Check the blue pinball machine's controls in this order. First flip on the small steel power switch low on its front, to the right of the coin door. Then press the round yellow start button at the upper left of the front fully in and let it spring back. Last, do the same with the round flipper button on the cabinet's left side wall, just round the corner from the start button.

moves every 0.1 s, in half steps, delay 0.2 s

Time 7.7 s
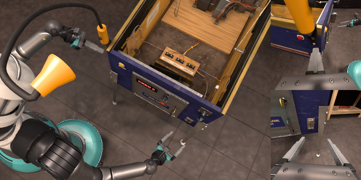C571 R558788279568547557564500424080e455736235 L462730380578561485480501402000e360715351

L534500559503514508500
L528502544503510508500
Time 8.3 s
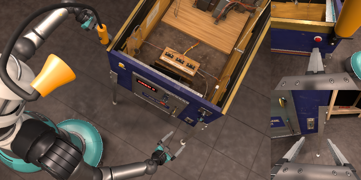C571 R558788279568547557564500424080e455736235 L471729397570567473465500406000e384698362

hold
hold
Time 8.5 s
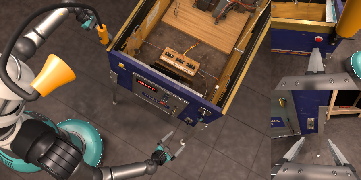C571 R558788279568547557564500424080e455736235 L471729397570567474465500406000e385698362

L508498497
L516498492
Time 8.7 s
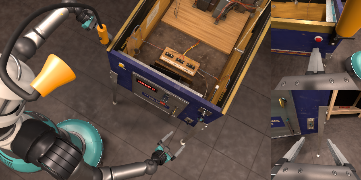C571 R558788279568547557564500424080e455736235 L471729397570567473464500407000e385698362

L525498486
L526498485
